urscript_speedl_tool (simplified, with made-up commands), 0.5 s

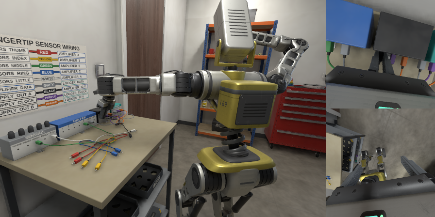R 421 36 987, 0 100 0, 98 0 19, 110. L -372 336 982, -37 92 14, 38 1 93, 12. Base. Camera 388, 1 27 96, 100 -4 0

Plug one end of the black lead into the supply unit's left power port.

right: speedl(in_tool([0.000, 0.000, 0.000, 0.00, 0.00, 0.00]), a=5)
right: rq_move(0)
left: speedl(in_tool([-0.017, 0.000, -0.018, -0.01, 0.00, 0.00]), a=5)
left: rq_move(193)
set_base([0.000, 0.001, 0.000])
